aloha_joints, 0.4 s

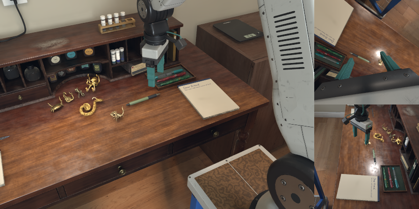R joints 87 23 109 -1 48 -41, 261 -585 160, -1 0 -100, 72 69 0, 78. Camera 614 102 662, -36 -69 -63, -89 46 0
[1.521, 0.406, 1.894, -0.010, 0.844, -0.712, 0.71]

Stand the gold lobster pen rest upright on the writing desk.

[1.377, 0.521, 1.796, 0.001, 0.824, -0.352, 0.71]
